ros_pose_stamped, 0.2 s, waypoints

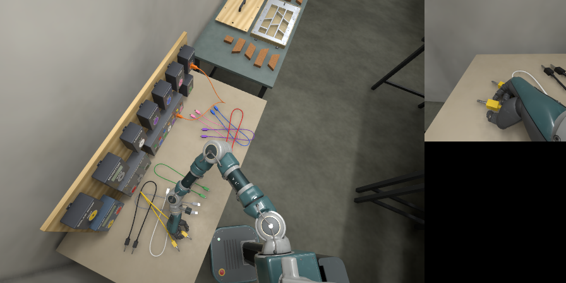R 370 -176 14, -47 41 -78, 66 75 0, 14, tips 15 27 124, 15 67 125, 7 44 74, -10 40 66, -22 39 60. Base. Camera 331 -169 1211, -11 -39 -91, -99 9 9
pose: {position: {x: 0.3699, y: -0.1757, z: 0.0144}, orientation: {x: -0.335, y: -0.883, z: -0.117, w: 0.308}}
gripper: {position: 0.0137}
thumb: {thumb_x: 0.0153, thumb_y: 0.0265, thumb_z: 0.1242}
index: {index_x: 0.0154, index_y: 0.0670, index_z: 0.1250}
middle: {middle_x: 0.0065, middle_y: 0.0435, middle_z: 0.0741}
ring: {ring_x: -0.0099, ring_y: 0.0399, ring_z: 0.0662}
little: {little_x: -0.0216, little_y: 0.0388, little_z: 0.0596}
base: {forward: 0.0000, left: 0.0000, turn_left: 0.000}

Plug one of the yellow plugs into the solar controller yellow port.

pose: {position: {x: 0.3704, y: -0.1759, z: 0.0145}, orientation: {x: -0.335, y: -0.883, z: -0.117, w: 0.308}}
gripper: {position: 0.0083}
thumb: {thumb_x: 0.0153, thumb_y: 0.0311, thumb_z: 0.1242}
index: {index_x: 0.0154, index_y: 0.0640, index_z: 0.1250}
middle: {middle_x: 0.0064, middle_y: 0.0438, middle_z: 0.0738}
ring: {ring_x: -0.0100, ring_y: 0.0399, ring_z: 0.0660}
little: {little_x: -0.0212, little_y: 0.0393, little_z: 0.0593}
base: {forward: 0.0000, left: -0.0001, turn_left: 0.000}
